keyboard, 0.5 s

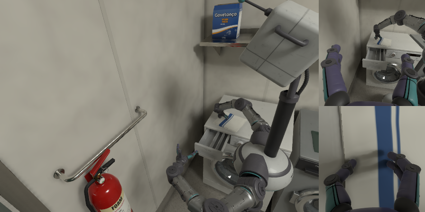R 435 937 1149, 43 85 31, 70 -10 -70, 44, tips 0 -28 96, 8 27 97, -8 27 97. L 55 677 606, 45 7 89, 89 3 -46, 83, tips 0 50 96, 8 -49 97, -8 -49 97. Camera 1803, -7 54 84, 99 13 0

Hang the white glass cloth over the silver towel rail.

R> w1 x12 thumb 0 6 0 index 0 -7 1 middle 0 -7 0
